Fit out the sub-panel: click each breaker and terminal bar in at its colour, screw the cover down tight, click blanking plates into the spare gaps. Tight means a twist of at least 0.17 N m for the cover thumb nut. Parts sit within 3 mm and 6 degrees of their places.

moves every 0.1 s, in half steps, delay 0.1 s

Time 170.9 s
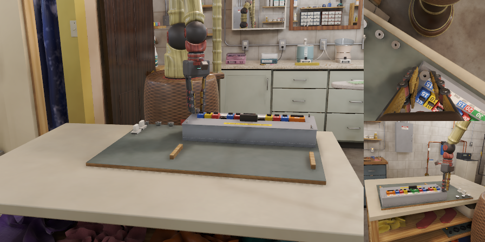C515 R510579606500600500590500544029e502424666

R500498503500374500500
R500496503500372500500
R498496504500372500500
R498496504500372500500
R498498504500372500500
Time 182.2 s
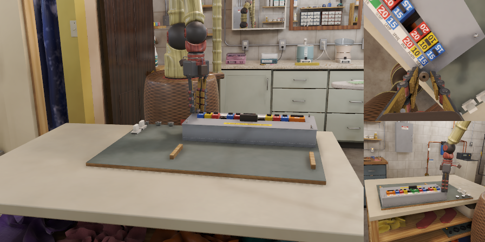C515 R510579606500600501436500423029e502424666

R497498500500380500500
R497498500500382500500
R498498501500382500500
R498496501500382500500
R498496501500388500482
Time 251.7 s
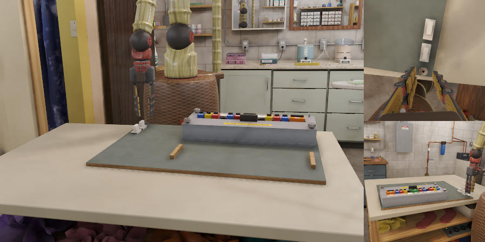C515 R459586624500600501400500507038e478425670

hold
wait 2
R500506503500498500500
R500516503
R503526503500498500500
R501532502500498500485
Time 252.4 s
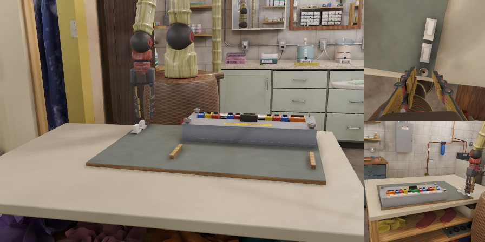C515 R459589624500600501400500506038e477427667

R503528503
R500520503500500500480
hold
R500500503
hold
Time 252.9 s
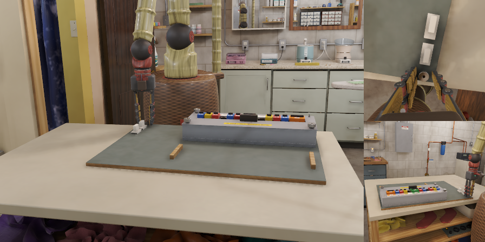C515 R459594624500600502400500506030e476430664

hold
hold
hold
R501498502498500501494
R501494502
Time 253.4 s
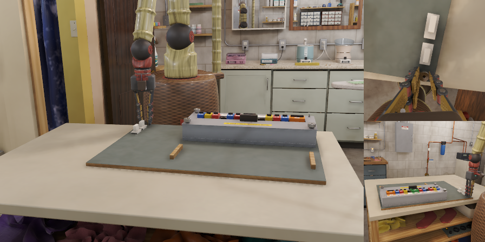C515 R459594624500600501400500506022e476430664

R501480502
R506462501
R523436496500498500500
R545420491500494500500
R578418482500482500500
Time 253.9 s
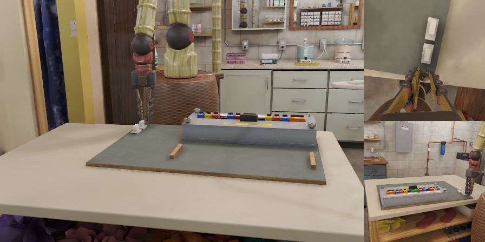C515 R461586623500600501400500505022e482424672

R608432473502464499500
R624450465500440497500
R626466463502422496500
R618478467502412496500
R611486470500408497500
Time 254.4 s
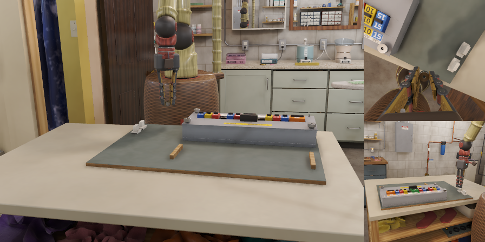C515 R488572615499600501408499461022e494419677

R609490472499406496500
R608494473500404497500
R608496470500404497500
R608498470500406497500
R608498470500406497500
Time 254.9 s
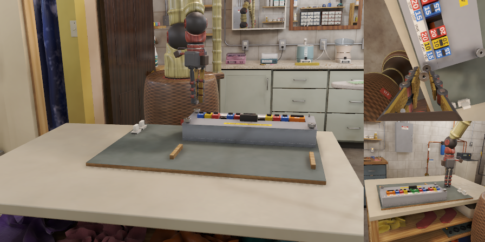C515 R515571607499600501464500407022e504421671

R606498471500406497500
R606498471500406497500
R607496469500406497500
R605498470499404498500
R607498469499404498500
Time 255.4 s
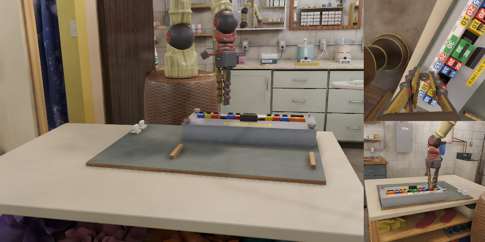C515 R541571599498600501542502409022e516425664

R606498471500406497500
R608496470500406497500
R605498473500406497500
R606498471500406497500
R608498470500408497500
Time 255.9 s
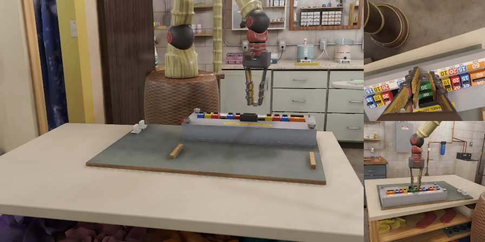C515 R568571592498600501595502469022e529431657

R609496469499410498500
R615496467499418498500
R618496467499430498500
R608496470500452497500
R587498477500474497500
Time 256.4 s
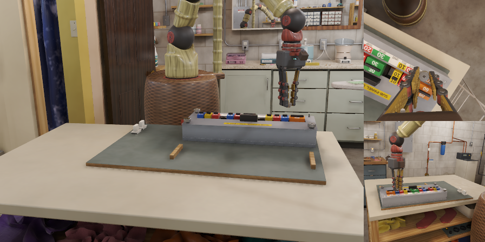C515 R597571583498600500593502537022e545442650

R558500485499490498500
R535502492497496497500
R515500496
R503498500
hold
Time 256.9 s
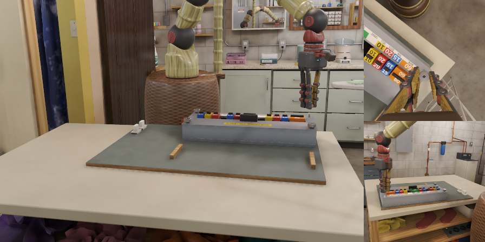C515 R609572579499600500590501544022e550447648

hold
hold
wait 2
R494494502
hold
hold
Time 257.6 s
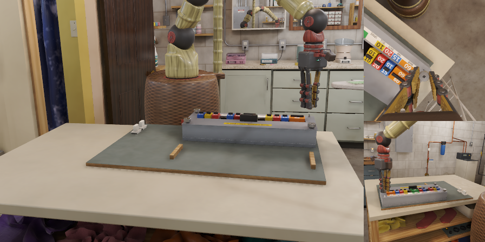C515 R609572579500600500590500544022e549446648

hold
hold
R500506500
R502516499
R500518500
R500512500
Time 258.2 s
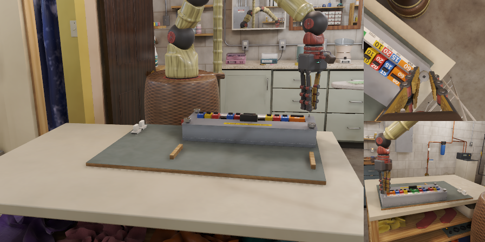C515 R609575579499600500590501544022e550448647

R498508501
R497508503
R498508501
R498510501
R498514501
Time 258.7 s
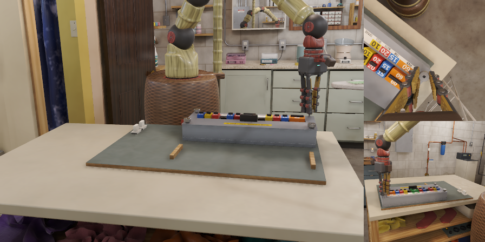C515 R609577579499600500590501544022e551450646

R498518501
hold
R497518503
hold
hold
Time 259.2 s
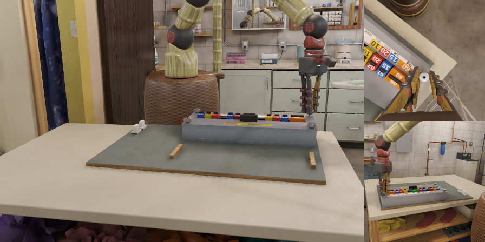C515 R609577579499600500590501544022e552450645

hold
R495498504
R495484504
R494470505
R495462504
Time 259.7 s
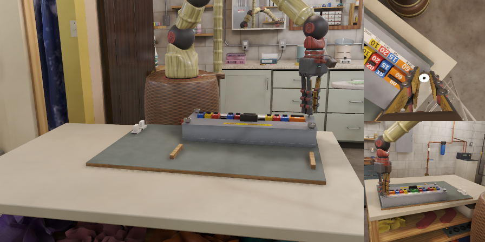C515 R609576579499600500590501544022e551449646

R497472505
hold
R498496501
hold
hold
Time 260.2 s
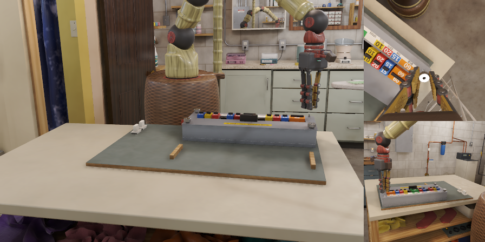C515 R609573579499600500590501544022e550447647

R497504503
R497512503
R497516503
R498512501
R497510503
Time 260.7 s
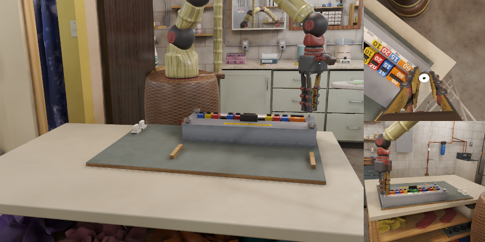C515 R609576579499600500590501544022e551449646

R497508503
R497508503
R497506503
R497510503
R497514503
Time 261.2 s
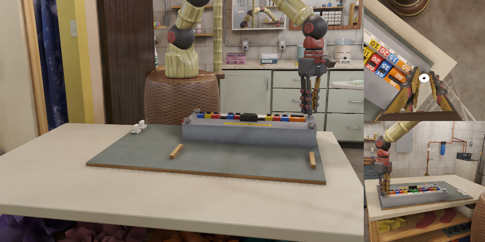C515 R609577579500600499590500544022e551450646

hold
hold
hold
R497500505
R495484507
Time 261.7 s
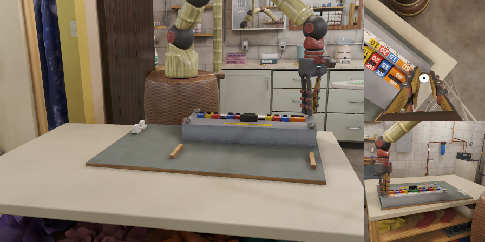C515 R609578578499600500590501544022e551450646

R495470507
R495462504
R495472504
hold
hold
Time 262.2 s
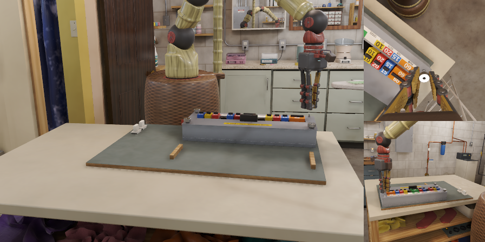C515 R609573579500600500590500544022e550447647

hold
hold
R498504504
R498514504
R498518504
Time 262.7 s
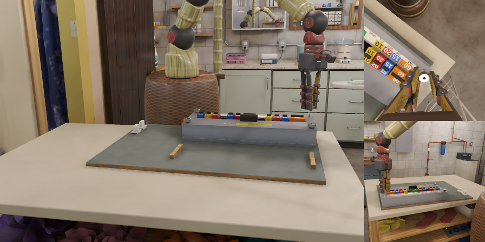C515 R609575579499600500590501544022e550448647

R498514501
R497510503
R497508503
R497508503
R497510503
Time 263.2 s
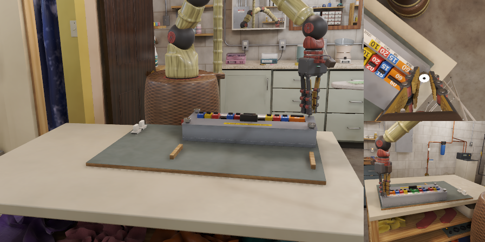C515 R609577579500600500590500544022e551449646

R497514503
R497518503
hold
hold
hold
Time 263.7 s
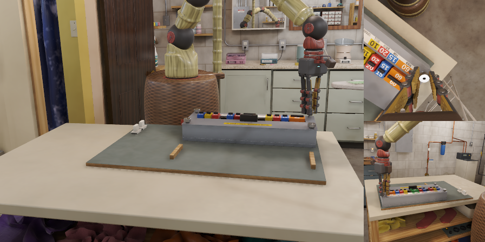C515 R609578579500600499590501544022e551450646

R495516507
hold
R494506508
R494492508
R494478508
